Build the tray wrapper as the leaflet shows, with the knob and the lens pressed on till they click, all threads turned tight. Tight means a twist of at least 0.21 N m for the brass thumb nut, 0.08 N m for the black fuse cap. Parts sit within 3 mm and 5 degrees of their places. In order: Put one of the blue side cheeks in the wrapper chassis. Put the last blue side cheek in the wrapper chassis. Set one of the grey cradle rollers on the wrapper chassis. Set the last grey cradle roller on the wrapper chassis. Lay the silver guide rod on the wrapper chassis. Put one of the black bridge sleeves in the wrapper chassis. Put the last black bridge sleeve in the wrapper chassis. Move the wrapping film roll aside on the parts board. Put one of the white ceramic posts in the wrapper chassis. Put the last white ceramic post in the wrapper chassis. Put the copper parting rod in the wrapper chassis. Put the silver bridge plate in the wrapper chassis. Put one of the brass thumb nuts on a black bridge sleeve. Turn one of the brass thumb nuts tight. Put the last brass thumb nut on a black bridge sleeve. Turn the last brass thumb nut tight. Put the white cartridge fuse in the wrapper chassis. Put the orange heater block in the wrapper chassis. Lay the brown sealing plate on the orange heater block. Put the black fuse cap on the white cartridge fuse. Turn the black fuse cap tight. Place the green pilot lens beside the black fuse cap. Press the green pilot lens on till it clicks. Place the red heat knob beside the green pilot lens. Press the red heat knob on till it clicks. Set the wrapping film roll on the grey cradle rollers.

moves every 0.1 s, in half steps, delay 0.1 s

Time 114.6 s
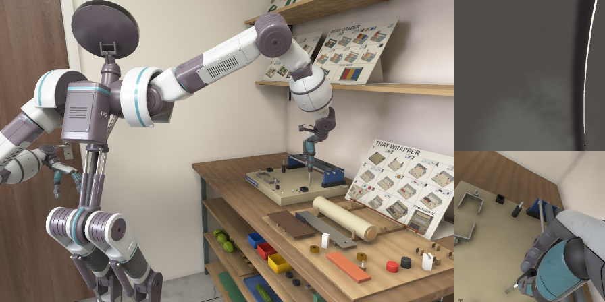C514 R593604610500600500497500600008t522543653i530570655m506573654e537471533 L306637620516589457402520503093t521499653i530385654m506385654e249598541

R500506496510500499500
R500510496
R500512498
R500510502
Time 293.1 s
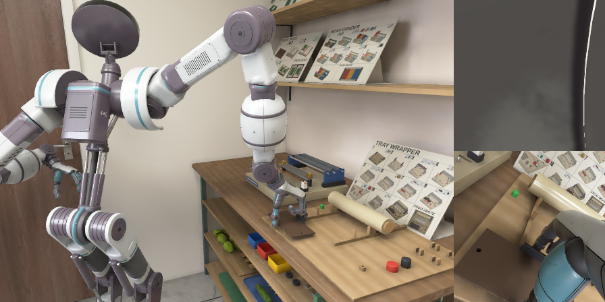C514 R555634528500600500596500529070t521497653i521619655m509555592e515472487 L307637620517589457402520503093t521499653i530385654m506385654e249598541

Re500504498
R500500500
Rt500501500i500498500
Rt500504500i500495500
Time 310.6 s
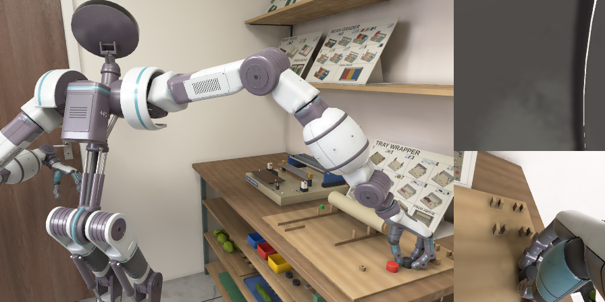C514 R627636461500600500597500476015t521539653i534574655m509576654e526500487 L306637620516589457402519503093t521499653i530385654m506385654e249598541

R500494500
R500488500
R500476500
R500468502
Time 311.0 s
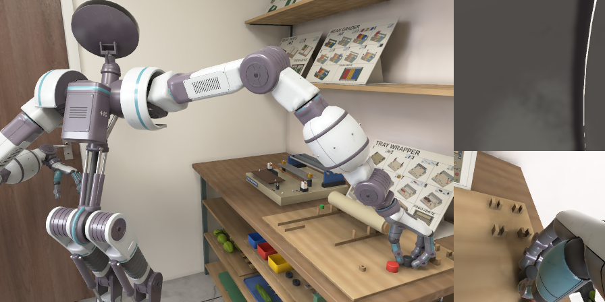C514 R627634461500600500597500476015t521539653i534574655m509576654e526499487 L306637620516589457402519503093t521499653i530385654m506385654e249598541

R503458510500496500500
R507450526500490500500
R510446547500482500500
R508446567502476500500i499493498m500495498
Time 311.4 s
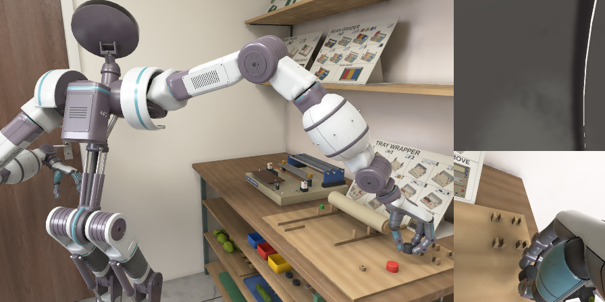C514 R628624464500600499598499481015t521539653i534574655m509576654e525491488 L306637620516589457402519503093t521499653i530385654m506385654e249598541

R503448584502468500500t502513497i498492498m499494498
R497450596502464500500t502514496
R488458604502462500500t502515496i498491497m499493497
R482468607502460502500
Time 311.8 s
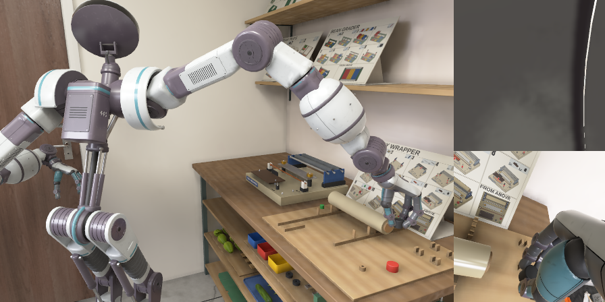C514 R628613484501600499600499505015t521539653i534574655m508575654e521482487 L306637620516589457402519503093t521499653i530385654m506385654e249598541

R476480609502460502500
R472490613502458500500
R466496612502458500500
R462498610502458502500
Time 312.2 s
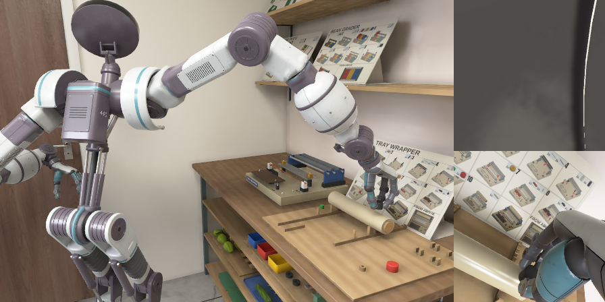C514 R623609508501600499594500535014t521539653i534573655m508575654e518478486 L306637620516589457402519503093t521499653i530385654m506385654e249598541

R458498610502458502500
R456498610502456500500e495512488
R452498608502456500500e499514488
R448500605502458502500e504514496
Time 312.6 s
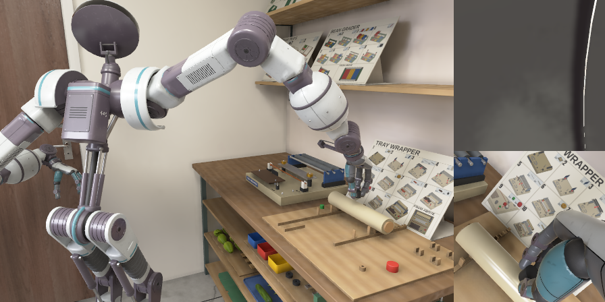C514 R614609531501600499578500563014t521539653i534573655m508575654e517478485 L306637620516589457402519503093t521499653i530385654m506385654e249598541

R446502605502458502500
R442504605502458502500
R440500601502458502500
R437502599502458502500
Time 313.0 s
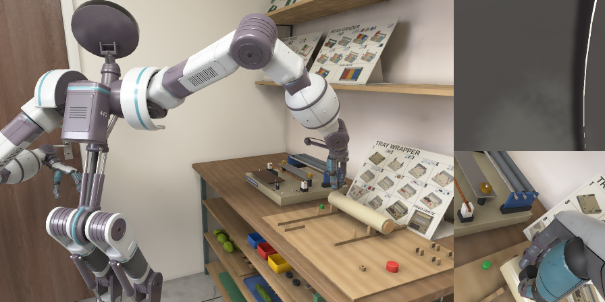C514 R602609554501600499554500584014t521539653i534573655m508575654e518480486 L306637620516589457402519503093t521499653i530385654m506385654e249598541

R433502597502458500500e515514511
R429504594500458502500m500495498e517516513
R427504592500458502500e521516517
R425504588502458502500
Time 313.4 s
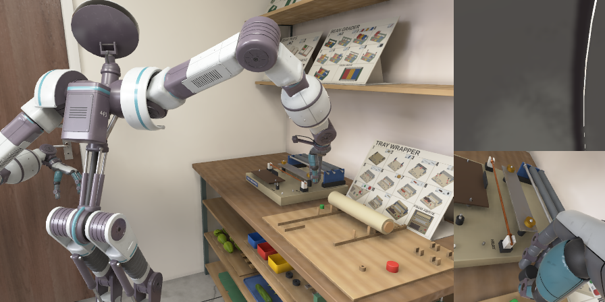C514 R587609574501600499525501597014t521539653i534573655m508575654e521482489 L306637620516589457402519503093t521499653i530385654m506385654e249598541

R419506584502458502500
R416510578500458502500
R414516571500460500500e525520525
R419520562500464500500e523526521
